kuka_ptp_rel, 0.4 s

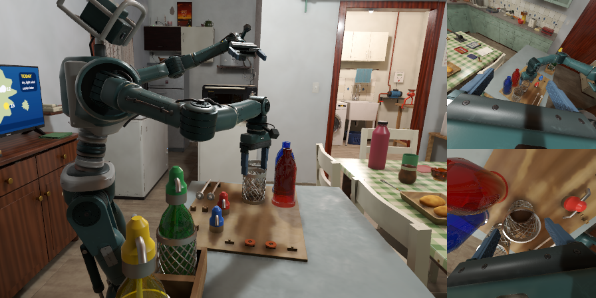R joints 71 53 -71 93 -101 94 103, 490 -293 123, -1 0 -100, -90 -43 0, 93. L joints 104 13 -70 38 -39 80 -58, 596 -9 500, -4 -93 -37, -100 4 0, 110. Torso joints 480. Base. Camera 37 -1167 421, 35 91 -23, 93 -36 2

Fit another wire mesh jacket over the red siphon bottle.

R: PTP_REL {A1 -0.59, A2 -0.07, A3 -0.26, A4 -0.16, A5 -0.40, A6 -0.68, A7 0.13}
R: GRIP(70.9)
